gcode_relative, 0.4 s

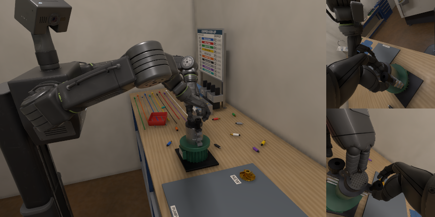R 564 -55 224, 0 0 -100, 98 -20 0, 33, tips 13 16 104, 20 62 105, 5 62 105, -8 34 55, -18 33 50. L 562 50 230, -1 0 -100, 29 96 -1, 32, tips 13 -17 104, 20 -62 105, 5 -61 105, -8 -34 55, -18 -33 50. Base. Camera 285 -818 604, 17 91 -37, 97 -22 -9

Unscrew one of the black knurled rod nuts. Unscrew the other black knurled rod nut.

T1 G91 G1 X-0.1 Y-0.8 Z-1.5 A0.0 B0.0 C0.0 S7.2
T1 M100 (thumb) 1.1 14.7 -4.6
T1 M100 (index) -0.9 -5.5 -1.8
T1 M100 (middle) 0.0 -5.3 -2.5
T1 M100 (ring) 0.1 -0.5 -1.7
T1 M100 (little) -0.3 0.0 -1.9
T2 G91 G1 X-0.3 Y0.0 Z-4.4 A0.0 B0.0 C0.0 S6.4
T2 M100 (thumb) 2.0 -17.2 -5.6
T2 M100 (index) -0.7 6.8 -2.6
T2 M100 (middle) -1.0 6.9 -3.6
T2 M100 (ring) 0.1 0.7 -3.4
T2 M100 (little) -0.2 0.0 -2.1
